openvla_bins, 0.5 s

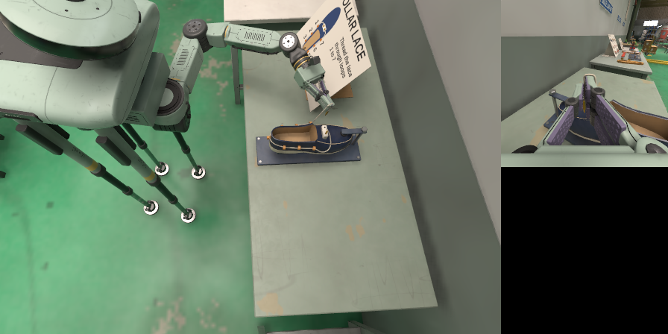R 257 -210 945, 49 86 -17, -87 45 -20, 2. Base. Camera 1024, 0 -36 -93

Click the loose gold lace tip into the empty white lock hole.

128 150 113 164 102 159 1 128 128 128
